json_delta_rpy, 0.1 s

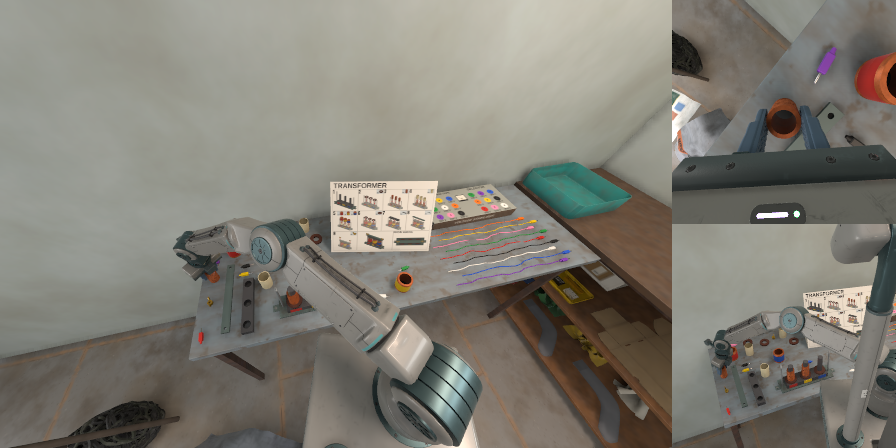R 370 673 56, 11 23 -97, 90 -44 0, 36. Base. Head 6 49. Camera 2 159 810, 66 7 -75, 10 -99 0

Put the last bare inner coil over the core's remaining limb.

{"arm": {"position": {"x": -0.6, "y": -12.6, "z": 11.8}, "rotation": {"roll": 0.0, "pitch": 0.0, "yaw": 1.9}, "grip": 0.24}}
